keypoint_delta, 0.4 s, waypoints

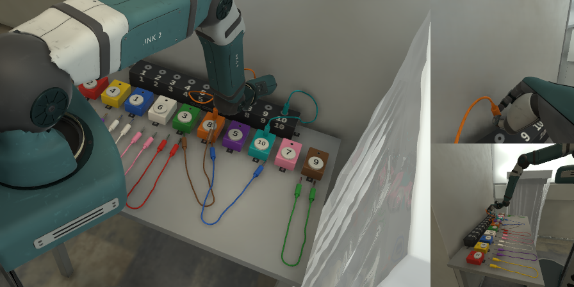R 191 804 944, -4 69 73, 95 -19 24, 1, tips 13 37 123, 17 60 125, 7 45 62. Base. Camera 1653, 7 75 66, 100 -9 0

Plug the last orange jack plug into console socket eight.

R500506498504499501496501499t504505499i500496499m500499500 B500500500
